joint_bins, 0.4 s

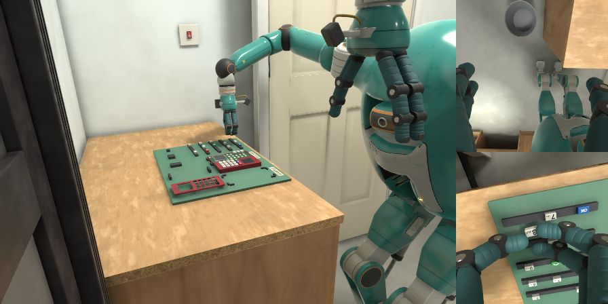R joints 109 111 -98 110 -76 69 115, 414 -459 39, 1 6 -100, 9 99 6, 5, tips 0 -13 130, 12 12 131, -12 7 130. L joints 137 84 -81 117 -61 97 -26, 413 217 243, 0 0 -100, 0 -100 0, 126, tips 0 75 145, 12 -74 147, -12 -74 147. Torso joints 384. Base. Camera 735 570 354, -27 -90 -33, -95 31 -5

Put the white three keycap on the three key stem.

158 95 114 142 121 129 187 0 128 128 128 128 128 128 128 128 128 128 128 128 128 128 128 128 255 128 128 128 128 128 128 128 128 128 128 128 128 128
